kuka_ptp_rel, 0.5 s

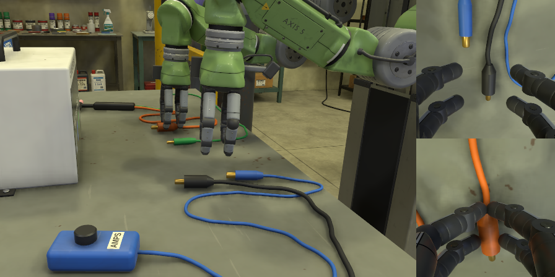R joints -7 -33 70 75 126 139 46, 427 -156 26, 5 0 -100, 4 100 0, 0, tips 18 -6 148, 18 9 148, -18 21 147, -18 -13 146. L joints -4 -37 81 74 114 156 14, 419 174 85, 5 -1 -100, 23 97 0, 45, tips 18 31 146, 18 -30 147, -18 -30 147, -18 30 147. Torso joints 746. Base. Camera 607 765 293, -27 -91 -31, -96 28 3

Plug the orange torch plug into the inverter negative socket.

R: PTP_REL {A1 0.05, A2 0.56, A3 1.67, A4 -1.38, A5 -1.21, A6 1.64, A7 -1.27}
R: SET_thumb({thumb_x 0.0, thumb_y 3.5, thumb_z -2.4})
R: SET_index({index_x 0.0, index_y -12.1, index_z -5.1})
R: SET_middle({middle_x 0.0, middle_y -9.7, middle_z -2.8})
R: SET_ring({ring_x 0.0, ring_y 8.6, ring_z -2.7})
L: GRIP(45.2)
